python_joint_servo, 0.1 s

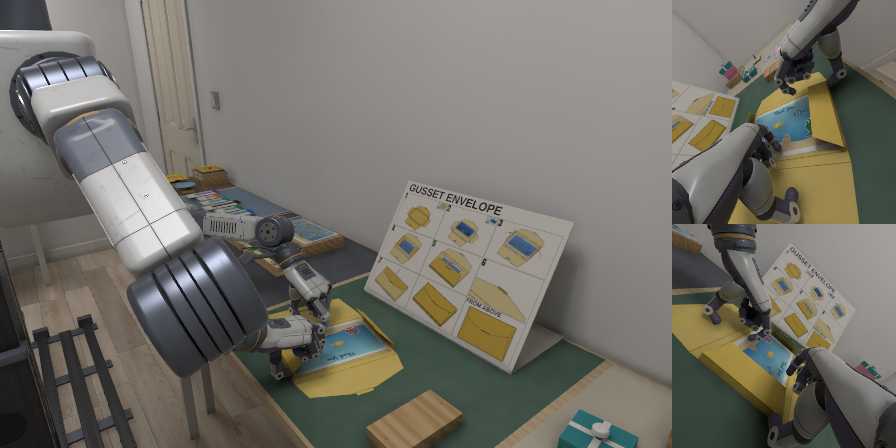R joints 10 64 -80 120 -42 -64 111, 353 -266 21, 34 -3 -94, 94 -7 34, 38, tips 15 10 114, 15 83 114, 6 44 75, -9 40 66, -21 39 60. L joints 28 3 -59 76 43 -54 -29, 441 -146 6, 1 -4 -100, -21 98 -5, 37, tips 15 -12 113, 15 -84 114, 6 -44 74, -10 -40 66, -21 -39 60. Torso joints 808. Base. Camera -2 -882 547, 54 77 -34, 81 -58 -2
right.servo_j([0.182, 1.119, -1.388, 2.099, -0.737, -1.118, 1.933])
right.gripper.move(0.038)
right.move_thumb(0.015, 0.010, 0.114)
right.move_index(0.015, 0.083, 0.114)
right.move_middle(0.006, 0.044, 0.075)
right.move_ring(-0.009, 0.040, 0.066)
right.move_little(-0.021, 0.039, 0.060)
left.servo_j([0.496, 0.045, -1.022, 1.330, 0.752, -0.942, -0.508])
left.gripper.move(0.037)
left.move_thumb(0.015, -0.012, 0.113)
left.move_index(0.015, -0.084, 0.114)
left.move_middle(0.006, -0.044, 0.074)
left.move_ring(-0.010, -0.040, 0.066)
left.move_little(-0.021, -0.039, 0.060)
torso.move(0.808)
base.move(0.000, 0.000, 0.000)

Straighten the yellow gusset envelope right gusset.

right.servo_j([0.192, 1.155, -1.391, 2.103, -0.735, -1.056, 1.931])
right.gripper.move(0.037)
right.move_thumb(0.015, 0.011, 0.114)
right.move_index(0.015, 0.082, 0.114)
right.move_little(-0.021, 0.039, 0.059)
left.servo_j([0.496, 0.040, -1.029, 1.305, 0.750, -0.944, -0.513])
left.gripper.move(0.038)
left.move_thumb(0.015, -0.011, 0.113)
left.move_index(0.016, -0.084, 0.115)
